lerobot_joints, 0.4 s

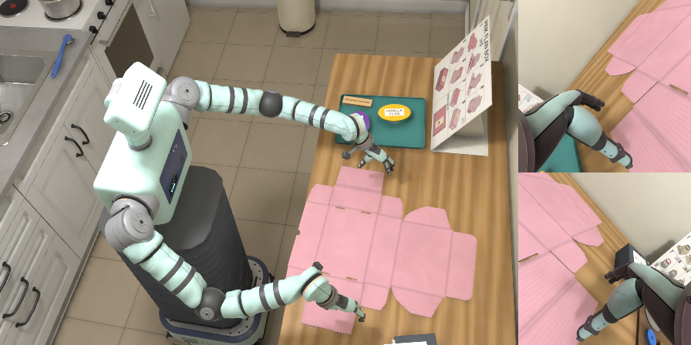R joints 42 27 -15 75 50 -92 51, 607 -256 936, -8 1 -100, 99 -8 -8, 81, tips 13 -10 103, 18 89 104, 3 90 105. L joints 55 34 -32 58 64 -75 38, 649 253 941, -9 0 -100, -99 8 9, 81, tips 13 10 103, 18 -89 104, 3 -90 105. Torso joints 330. Base. Camera 683 -820 2454, -23 54 -81, 97 21 -13
{"right_j1.pos": 42.1, "right_j2.pos": 26.6, "right_j3.pos": -14.9, "right_j4.pos": 75.0, "right_j5.pos": 49.9, "right_j6.pos": -91.6, "right_j7.pos": 50.8, "right_grip.pos": 100, "right_thumb_x.pos": 12.6, "right_thumb_y.pos": -10.5, "right_thumb_z.pos": 103.3, "right_index_x.pos": 17.8, "right_index_y.pos": 89.1, "right_index_z.pos": 104.3, "right_middle_x.pos": 3.4, "right_middle_y.pos": 89.7, "right_middle_z.pos": 105.3, "left_j1.pos": 54.7, "left_j2.pos": 33.6, "left_j3.pos": -32.4, "left_j4.pos": 58.1, "left_j5.pos": 63.9, "left_j6.pos": -74.7, "left_j7.pos": 38.4, "left_grip.pos": 100, "left_thumb_x.pos": 12.7, "left_thumb_y.pos": 10.4, "left_thumb_z.pos": 103.3, "left_index_x.pos": 17.8, "left_index_y.pos": -89.0, "left_index_z.pos": 104.3, "left_middle_x.pos": 3.4, "left_middle_y.pos": -89.5, "left_middle_z.pos": 105.2, "t1.pos": 329.8, "forward.pos": 0.0, "left.pos": 0.0, "turn_left.pos": 0.0}

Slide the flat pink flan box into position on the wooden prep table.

{"right_j1.pos": 42.2, "right_j2.pos": 26.6, "right_j3.pos": -14.8, "right_j4.pos": 74.9, "right_j5.pos": 49.9, "right_j6.pos": -91.6, "right_j7.pos": 50.8, "right_grip.pos": 100, "right_thumb_x.pos": 12.6, "right_thumb_y.pos": -10.3, "right_thumb_z.pos": 103.3, "right_index_x.pos": 17.8, "right_index_y.pos": 89.0, "right_index_z.pos": 104.3, "right_middle_x.pos": 3.4, "right_middle_y.pos": 89.6, "right_middle_z.pos": 105.3, "left_j1.pos": 54.3, "left_j2.pos": 33.5, "left_j3.pos": -32.6, "left_j4.pos": 57.9, "left_j5.pos": 63.2, "left_j6.pos": -73.7, "left_j7.pos": 38.0, "left_grip.pos": 100, "left_thumb_x.pos": 12.7, "left_thumb_y.pos": 10.3, "left_thumb_z.pos": 103.3, "left_index_x.pos": 17.8, "left_index_y.pos": -89.0, "left_index_z.pos": 104.3, "left_middle_x.pos": 3.4, "left_middle_y.pos": -89.5, "left_middle_z.pos": 105.2, "t1.pos": 329.9, "forward.pos": -0.1, "left.pos": -0.1, "turn_left.pos": 0.0}
